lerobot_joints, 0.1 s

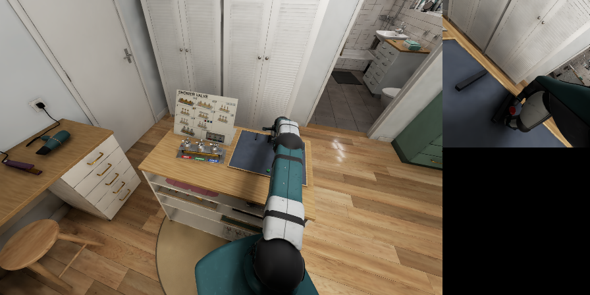R joints 33 74 46 25 -1, 702 -411 24, 0 0 -100, 84 -54 0, 15, tips 15 26 124, 15 68 126, 6 43 74. Torso joints 659. Base. Head -16 46. Camera -8 150 775, 68 -19 -71, -28 -96 0
{"j1.pos": 33.2, "j2.pos": 73.8, "j3.pos": 45.5, "j4.pos": 24.6, "j5.pos": -0.8, "grip.pos": 16, "thumb_x.pos": 15.4, "thumb_y.pos": 25.6, "thumb_z.pos": 124.3, "index_x.pos": 15.4, "index_y.pos": 67.8, "index_z.pos": 125.8, "middle_x.pos": 5.9, "middle_y.pos": 43.3, "middle_z.pos": 73.8, "t1.pos": 658.6, "forward.pos": 0.0, "left.pos": 0.0, "turn_left.pos": 0.0, "pan.pos": -16.2, "tilt.pos": 45.9}

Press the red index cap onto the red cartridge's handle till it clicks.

{"j1.pos": 33.2, "j2.pos": 73.7, "j3.pos": 45.6, "j4.pos": 24.5, "j5.pos": -0.8, "grip.pos": 10, "thumb_x.pos": 15.4, "thumb_y.pos": 30.6, "thumb_z.pos": 124.3, "index_x.pos": 15.4, "index_y.pos": 61.8, "index_z.pos": 125.8, "middle_x.pos": 5.8, "middle_y.pos": 43.3, "middle_z.pos": 73.7, "t1.pos": 658.6, "forward.pos": 0.0, "left.pos": 0.0, "turn_left.pos": 0.0, "pan.pos": -16.2, "tilt.pos": 45.9}
